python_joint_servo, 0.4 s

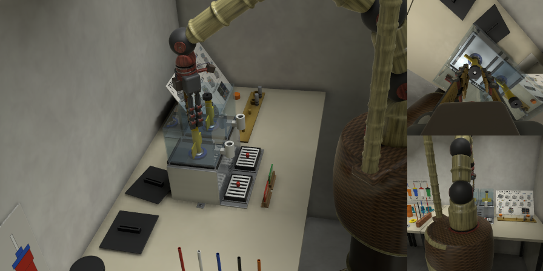R joints -45 20 26 78 0 55 -36, 480 457 300, 0 0 -100, 99 -15 0, 33. Torso joints 341. Base. Camera -666 1104 1164, 70 -42 -58, -57 -82 -10
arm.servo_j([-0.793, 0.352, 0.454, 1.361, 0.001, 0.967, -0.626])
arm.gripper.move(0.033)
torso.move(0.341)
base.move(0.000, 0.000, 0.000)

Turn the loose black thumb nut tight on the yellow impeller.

arm.servo_j([-0.794, 0.353, 0.455, 1.362, 0.003, 0.965, -0.039])
arm.gripper.move(0.026)
